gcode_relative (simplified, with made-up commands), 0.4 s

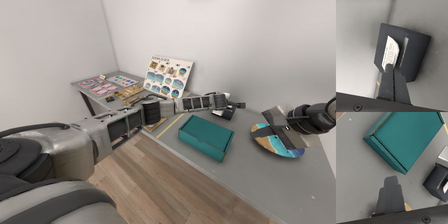R 498 -57 165, 28 41 -87, 49 71 50, 0. L 733 80 107, 85 -6 -52, -52 4 -86, 0. Base. Camera 113 48 454, 67 44 -59, 55 -83 0

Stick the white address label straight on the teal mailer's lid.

T2 G91 G1 X-49.6 Y5.1 Z28.0 A0.0 B-1.8 C0.0 S0.0
